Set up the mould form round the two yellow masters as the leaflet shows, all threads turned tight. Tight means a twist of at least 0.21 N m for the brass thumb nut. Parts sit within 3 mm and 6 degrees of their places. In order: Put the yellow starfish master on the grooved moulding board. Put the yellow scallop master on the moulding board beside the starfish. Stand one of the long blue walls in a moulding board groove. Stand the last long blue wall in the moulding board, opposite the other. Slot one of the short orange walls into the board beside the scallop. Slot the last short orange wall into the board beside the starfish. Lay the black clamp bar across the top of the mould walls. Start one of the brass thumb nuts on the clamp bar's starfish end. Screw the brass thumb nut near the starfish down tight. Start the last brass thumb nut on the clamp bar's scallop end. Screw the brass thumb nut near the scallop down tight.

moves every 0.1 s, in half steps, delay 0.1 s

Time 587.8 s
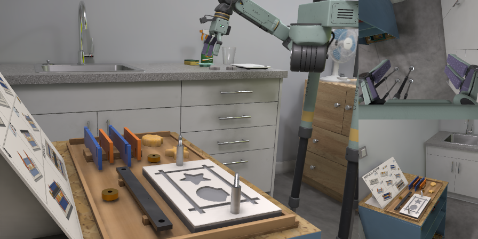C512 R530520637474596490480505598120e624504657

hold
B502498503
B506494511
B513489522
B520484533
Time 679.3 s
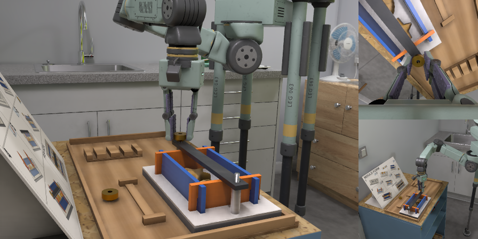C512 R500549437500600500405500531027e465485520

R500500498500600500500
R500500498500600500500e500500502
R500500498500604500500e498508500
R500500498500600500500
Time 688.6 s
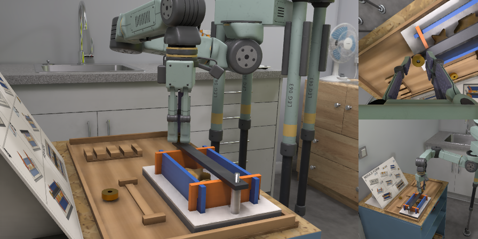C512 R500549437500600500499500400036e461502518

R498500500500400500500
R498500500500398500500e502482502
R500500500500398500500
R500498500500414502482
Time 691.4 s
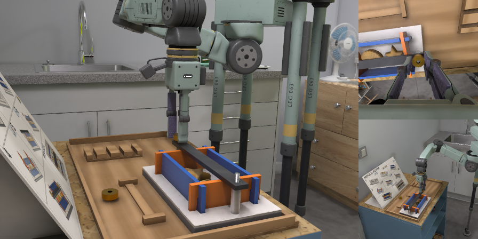C512 R500549437500600500482500598027e465486520

R500500500500602500500e498508498
R500498500500596500500
R500498498500558500500
hold
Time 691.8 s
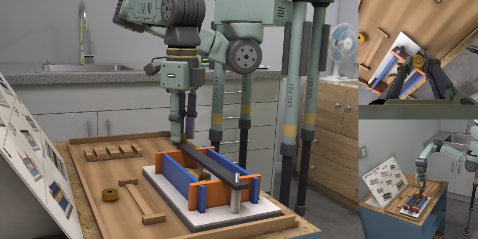C512 R500549437500600500554500584027e465485521

R500498498500504500500
hold
hold
R500498498500454500510
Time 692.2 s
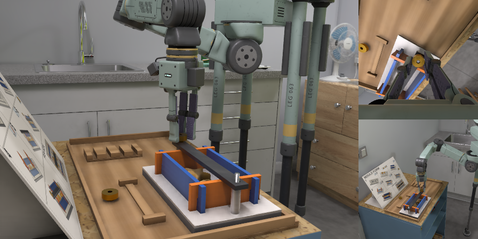C512 R500549437500600500562500579027e465484521

R500498498500410500509
R500500500500394500500
R500500500500394500500
R500500502500394500500e491534495
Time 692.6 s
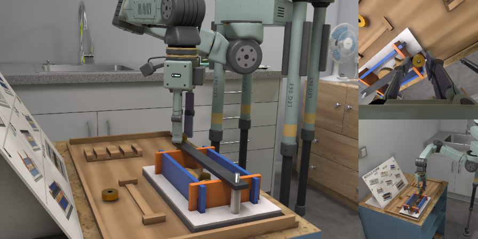C512 R500549437500600500513500599037e464488520

R502500500500396500500
R502502500500396500500
R500500500500396500500
R500500500500396500500
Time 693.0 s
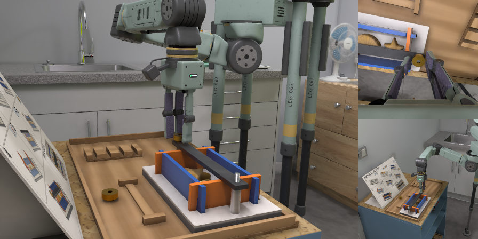C512 R500549437500600500438500579037e463494519

R500502500498394500500
R500500500498396500500
R500500502500396500500
R500500502500398502500
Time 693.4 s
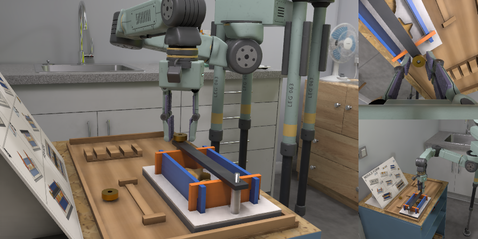C512 R500549437500600499400500510037e462498519

R500500500500396500500
R500500500500394500500e497524496
R498500500500394500500
R500500500500396500500e501486504
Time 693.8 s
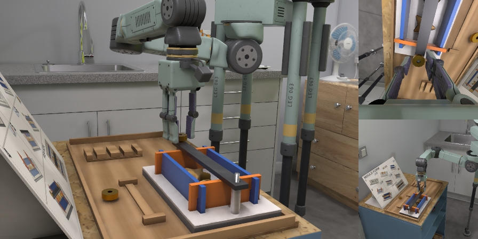C512 R500549437500600500423500436037e461502518

R500500500500394500500
R498500500500396502500
R498502500500396500500
R500500500500396500500e500508498
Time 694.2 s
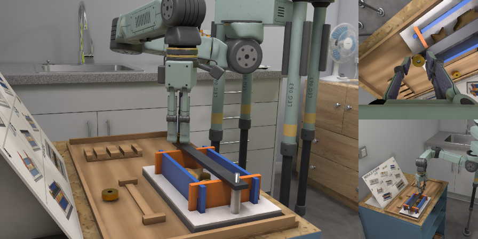C512 R500549437500600500492500400037e461502518

R500498500500394500500e501480506
R500498500500396500500
R500500500500396500500
R500502500500394500500
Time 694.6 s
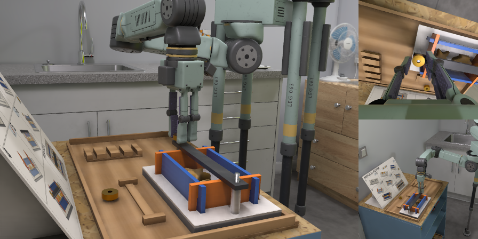C512 R500549437500600500566500424037e462501518

R500502498500410500482
R500500500500486500500
R500500500500564500500
R500500500500598500500
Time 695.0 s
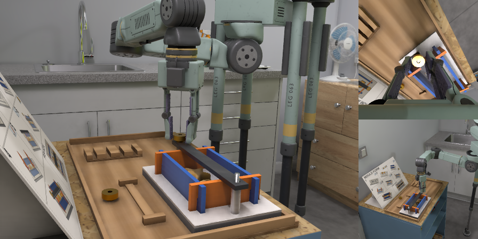C512 R500549437500600500594500466033e461504517

R500500500500604500500
R500500500500604500500
R498500500500606500500
R498500500500606500500
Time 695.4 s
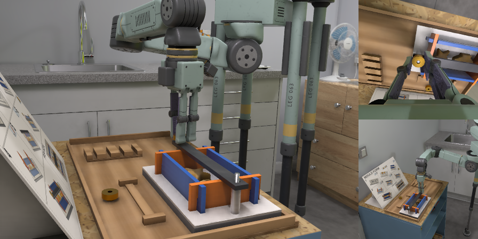C512 R500549437501600500546500411027e462500518

R498500500500604502500
R498500500500604502500
R498500500500604500500
R498498500500606500500
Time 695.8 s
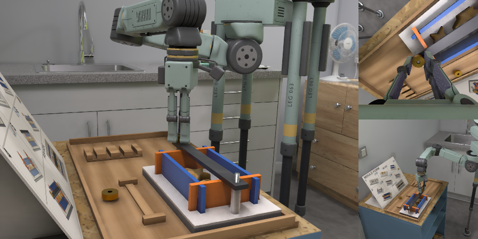C512 R500549437500600500469500405027e462495519

R498498502500604500500
R498498502500602500500
R500498502502604500500
R500498502502602500500
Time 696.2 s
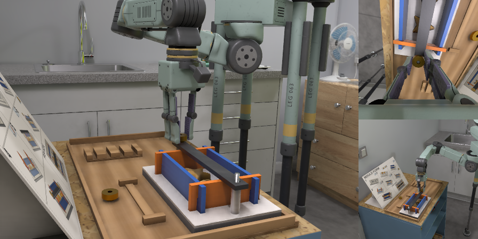C512 R500549437500600499410500456027e463490520

R500498502502606500500
R500498502502604500500e502496500
R500498502502602500500e497512496
R500498502502602500500
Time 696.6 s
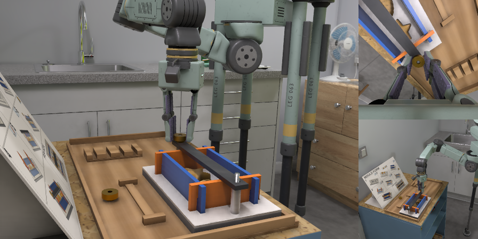C512 R500549437500600499406500534027e465486520

R502498502500606500500e500496502
R502498502500602500500e498506498
R502500502502596498500
R502500500500564498500
